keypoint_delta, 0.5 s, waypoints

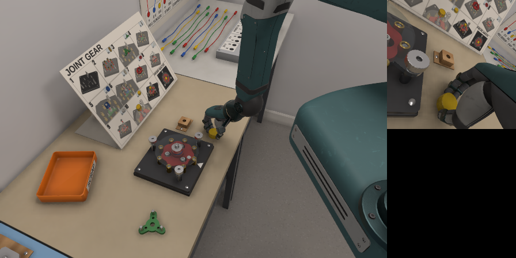R 74 716 680, 0 100 0, -57 0 82, 27, tips 15 28 123, 24 69 125, 6 70 125. Base. Camera 733, 0 72 70, 100 -1 0

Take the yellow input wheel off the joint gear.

R500491500508500488491500513t500490500i500508500m500508500 B500500500
